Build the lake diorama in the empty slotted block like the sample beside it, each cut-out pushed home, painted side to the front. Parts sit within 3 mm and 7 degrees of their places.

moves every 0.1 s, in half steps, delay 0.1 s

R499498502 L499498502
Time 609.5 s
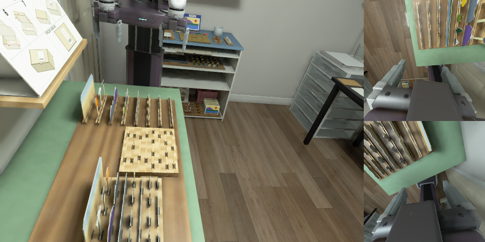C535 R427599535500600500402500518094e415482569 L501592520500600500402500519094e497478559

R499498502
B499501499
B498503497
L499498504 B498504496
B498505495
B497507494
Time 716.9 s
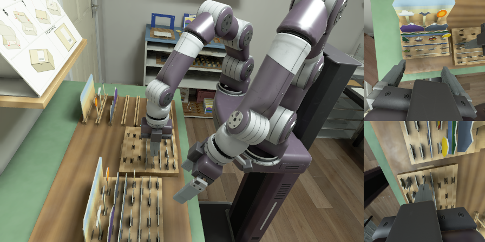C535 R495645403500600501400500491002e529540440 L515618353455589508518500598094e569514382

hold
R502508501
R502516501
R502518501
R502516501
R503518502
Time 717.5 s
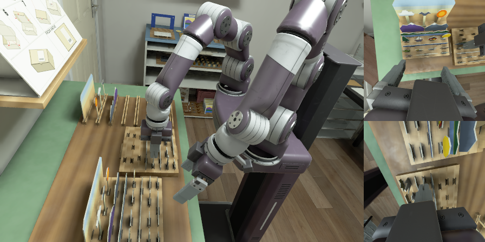C535 R495647403500600501400500491002e528541439 L515618353455589508518500598094e569514382

R501520503
R501522503
R501520503
R501508503
R501504503
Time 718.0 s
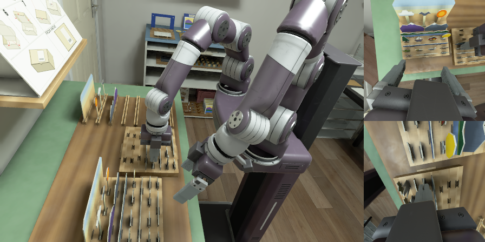C535 R495651403500600501400500491002e527544438 L515618353455589508518500598094e569514382

hold
hold
hold
R501504503500500500514
hold
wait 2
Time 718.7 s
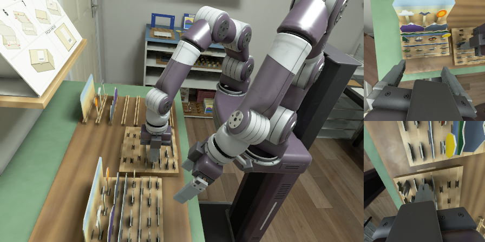C535 R495651403500600501400500491002e527544438 L515618353455589508518500598094e569514382

hold
hold
R502494501
R502472501
R502448504
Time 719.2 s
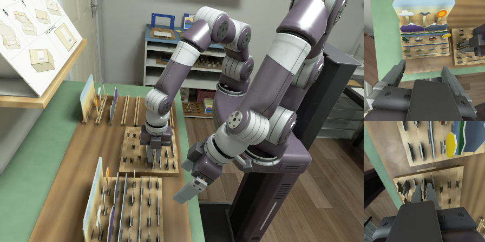C535 R495651403500600501400500491016e527544438 L514618353455589508518500598094e569514382

R496430517
R490428537
R480448568
R470474593
R464492606
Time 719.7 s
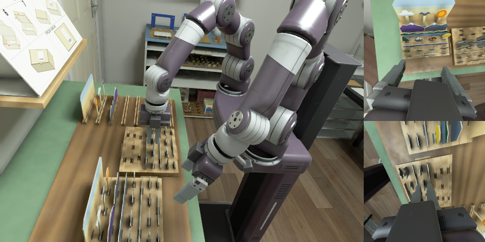C535 R492637412500600500400500491016e530534446 L515618353455589508518500598094e569514382

R464498610
R465502611
R467504610
R465508608
R464512610
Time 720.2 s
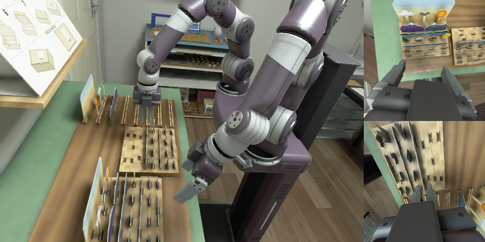C535 R482637440500600500400500491016e526530461 L515618353455589508518500598094e569514382

R464516610
R465520608
R468528603
R471534596
R479538572
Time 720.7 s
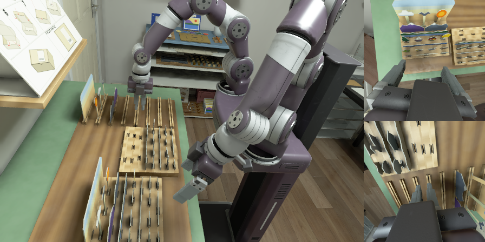C535 R473642466501600500400501491016e519532474 L515618353455589508518500598094e569514382

R487538546
R495526523
hold
hold
hold
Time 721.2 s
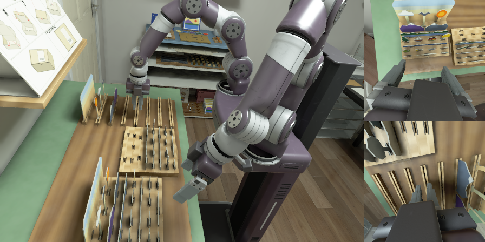C535 R470649475500600500400500491016e514537479 L514618353455589508518500598094e569514382

hold
hold
R502490501e496488499 L502488501e502490501
R502472501e496472499 L502472501e502474501
R502456501e500458500 L503456499e502458501
R502448501e503452499 L504448501e503452502
